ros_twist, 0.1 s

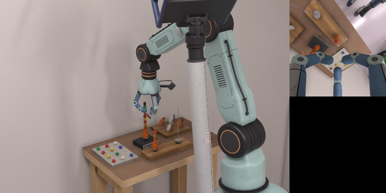R 425 51 195, 0 0 -100, -31 95 0, 21, tips 0 -19 132, 17 9 133, -16 9 132. Base. Camera -991 1041 937, 77 -53 -36, -57 -82 -2

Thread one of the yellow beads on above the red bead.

twist: {linear: {x: 0.084, y: 0.164, z: -0.086}, angular: {x: 0.03, y: 0.06, z: 0.50}}
gripper: {position: 0.022}
thumb: {thumb_x: 0.000, thumb_y: 0.000, thumb_z: 0.000}
index: {index_x: 0.000, index_y: 0.000, index_z: 0.000}
middle: {middle_x: 0.000, middle_y: 0.000, middle_z: 0.000}
cmd_vel: {linear: {x: 0.000, y: 0.000}, angular: {z: 0.00}}
